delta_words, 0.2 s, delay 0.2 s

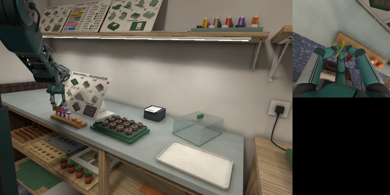R -537 349 1001, 0 100 0, 87 0 -49, 1, tips 0 -11 152, 6 4 152, -6 4 152. Base. Camera 421, 2 24 97, 100 -7 0

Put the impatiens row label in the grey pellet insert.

R up 15 close 1t500509496i490494493m510494493 B500500500
